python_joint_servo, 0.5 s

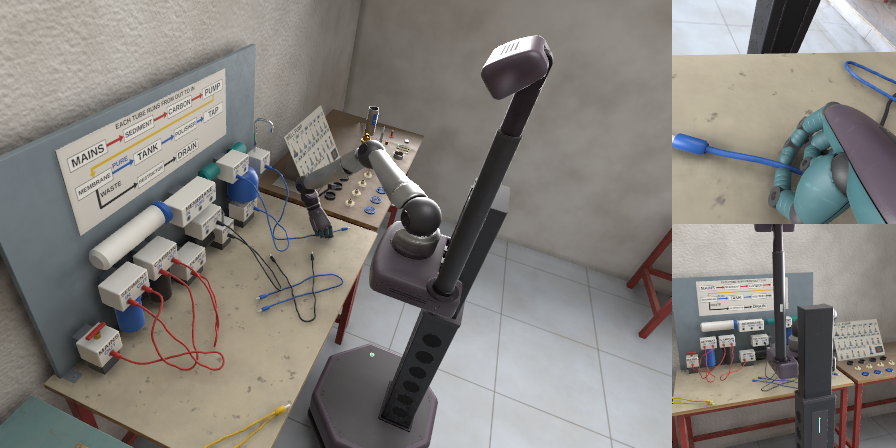R joints 48 89 32 56 141 -86 36, 408 -281 3, -20 -21 -96, -72 69 0, 0, tips 18 36 106, 19 53 108, 7 45 65, -10 42 57, -22 42 52. Torso joints 779. Base. Camera 44 1063 1161, 19 -76 -62, -93 -35 14
arm.servo_j([0.839, 1.553, 0.557, 0.982, 2.453, -1.495, 0.620])
arm.gripper.move(0.000)
arm.move_thumb(0.018, 0.036, 0.106)
arm.move_index(0.019, 0.053, 0.108)
arm.move_middle(0.007, 0.045, 0.065)
arm.move_ring(-0.010, 0.042, 0.057)
arm.move_little(-0.022, 0.042, 0.052)
torso.move(0.779)
base.move(0.000, 0.000, 0.000)

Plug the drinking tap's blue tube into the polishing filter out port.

arm.servo_j([0.838, 1.556, 0.559, 0.982, 2.453, -1.493, 0.620])
arm.move_thumb(0.018, 0.039, 0.105)
arm.move_index(0.020, 0.049, 0.106)
arm.move_ring(-0.010, 0.043, 0.057)
